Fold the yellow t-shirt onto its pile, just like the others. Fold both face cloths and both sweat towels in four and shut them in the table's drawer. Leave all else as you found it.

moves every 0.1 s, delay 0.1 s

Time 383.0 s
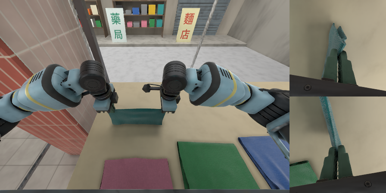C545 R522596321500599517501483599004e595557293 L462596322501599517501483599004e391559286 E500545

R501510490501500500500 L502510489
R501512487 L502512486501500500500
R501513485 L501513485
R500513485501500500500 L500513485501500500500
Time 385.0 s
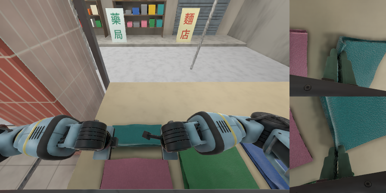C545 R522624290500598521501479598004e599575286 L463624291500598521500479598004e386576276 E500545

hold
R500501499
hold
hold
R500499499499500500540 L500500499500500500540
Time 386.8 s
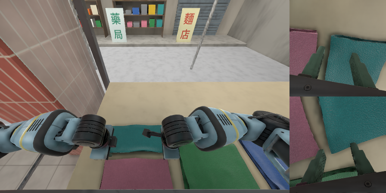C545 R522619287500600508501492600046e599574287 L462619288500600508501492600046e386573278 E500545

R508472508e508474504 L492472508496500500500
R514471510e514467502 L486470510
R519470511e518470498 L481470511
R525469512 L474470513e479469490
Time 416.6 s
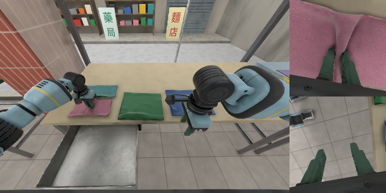C545 R540592297500600501501499600046e614553282 L412627354500600501400500500014e388571280 E500545

L500504499500500500494
L499504499500500500495
L499504499499500500495
L499504499499500500495
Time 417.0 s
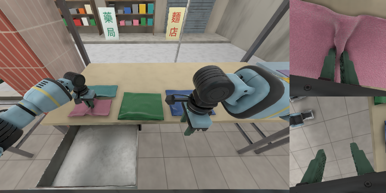C545 R540592297500600500501500600046e614553282 L412627354500600501400500500010e388571280 E500545

hold
hold
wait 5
L500497500
L499492499
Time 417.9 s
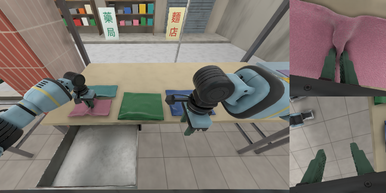C545 R540592297500600501501499600046e614553282 L412627354500600500400500500010e388571280 E500545

L499485499
L500478499
L500474500
L500474500
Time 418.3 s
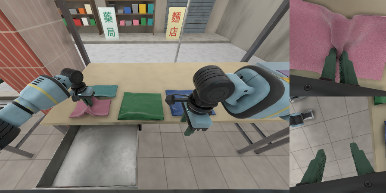C545 R540592297500600500501500600046e614553282 L412621353500600500400500500009e387568280 E500545

L500474499
L500474499
L500475499
L500475499
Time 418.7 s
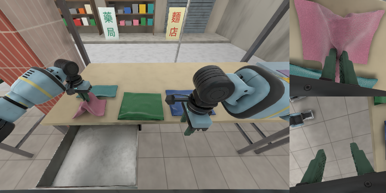C545 R540592297500600500501500600046e614553282 L412609353500600500400500500008e386564281 E500545

L500474499
L500475499
L500480499
L500486499
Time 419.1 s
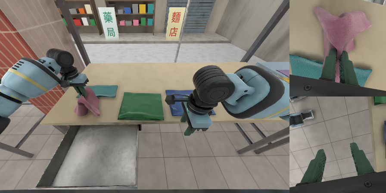C545 R540592297500600500501500600046e614553282 L412597353500600500400500500008e386559282 E500545

L500493499
hold
hold
hold
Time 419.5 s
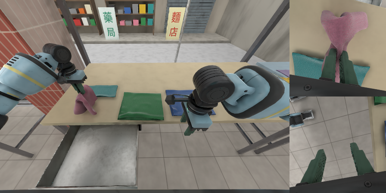C545 R540592297500600500501500600046e614553282 L412594352500600500400500500008e386559282 E500545

hold
hold
hold
hold
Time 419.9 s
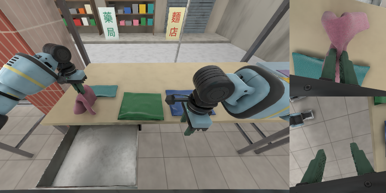C545 R540592297500600500501500600046e614553282 L412594352500600500400500500008e386559282 E500545

hold
hold
L500499500
hold
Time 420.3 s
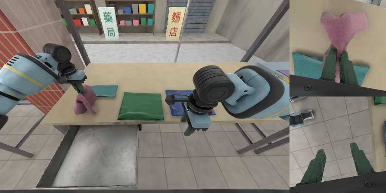C545 R540592297500600500501500600046e614553282 L412595352500600500400500500008e386559282 E500545

hold
hold
hold
hold
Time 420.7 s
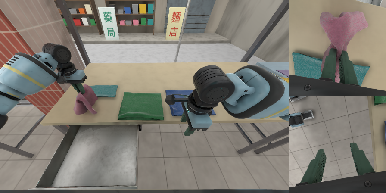C545 R540592297500600500501500600046e614553282 L412594352500600500400500500008e386558282 E500545

hold
hold
hold
hold
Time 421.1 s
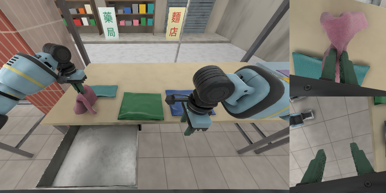C545 R540592297500600500501500600046e614553282 L412594352500600500400500500008e386558282 E500545

hold
hold
hold
L499498501500503501500e499495500
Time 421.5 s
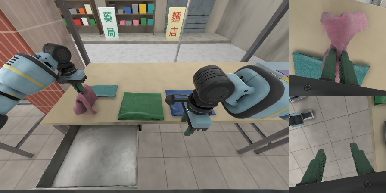C545 R540592297500600500501500600046e614553282 L412594352500600500400500500008e386558282 E500545

L499496501500507501500
L499494501500511500500
L499493502500514500500
L498492502501515500500
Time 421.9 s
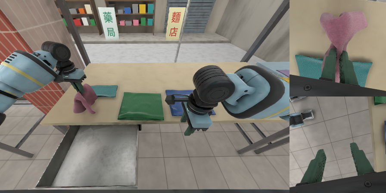C545 R540592297500600500501500600046e614553282 L411592353500600500401500512008e385557283 E500545

L498493502501516500500
L498494502500516500500
L498495502500515500500
L498496502501515500500
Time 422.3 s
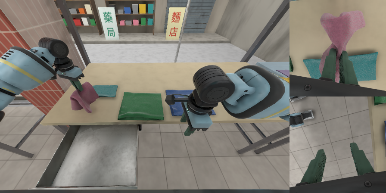C545 R540592297500600500501500600046e614553282 L411589354500600500407500538008e386554283 E500545

L498498501502515501500
L497499501503515501500
L497499502504515501500
L498498502504515501500
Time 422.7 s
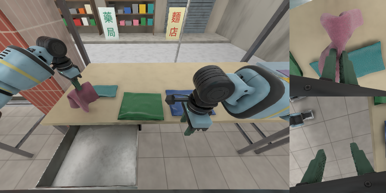C545 R540592297500600500501500600046e614553282 L409588354499600504416497555008e385554283 E500545

L498498502504515502500
L497499502504515502500
L497499502503515501500
L498499502503515501500
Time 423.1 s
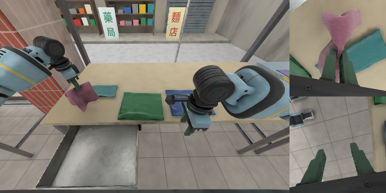C545 R540592297500600500501500600046e614553282 L408588355498599510431492572008e383554281 E500545

L498499502504515501500e494497495
L498499502504515501500
L498498502504515501500
L498500501505514502500
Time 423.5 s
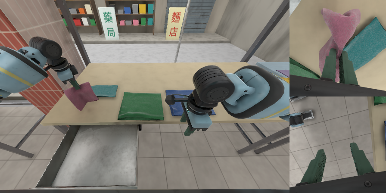C545 R540592297500600500501500600046e614553282 L408588356500599516451486586008e380554279 E500545

L497500501507513503500
L498500502508512504500
L498500502509511504500
L498501502510511504500
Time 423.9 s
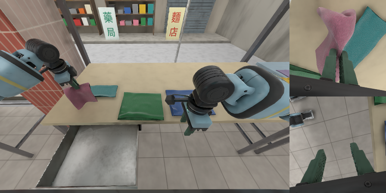C545 R540592297500600500501500600046e614553282 L407588357498596527469474591008e376555274 E500545

L498502501511511504500
L498503501510511504500
L498503501510511504500
L499503501510511504500
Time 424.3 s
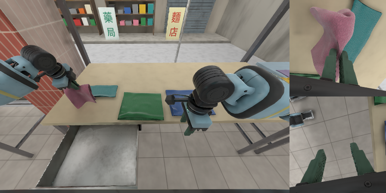C545 R540592297500600500501500600046e614553282 L406589358498592540484460590008e372556270 E500545

L499503500510510504500
L499502500509508503500
L499502500506506502500
L500501500503504501500
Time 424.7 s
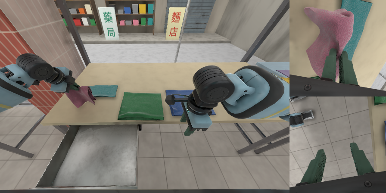C545 R540592297500600500501500600046e614553282 L406590358500585552498448585008e368557264 E500545

hold
hold
hold
hold
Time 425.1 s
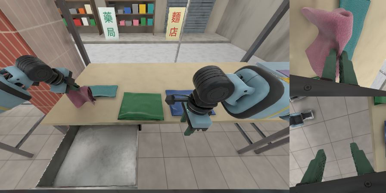C545 R540592297500600500501500600046e614553282 L405590358501585553500447585008e367558262 E500545

hold
hold
L500500501501500501500
hold
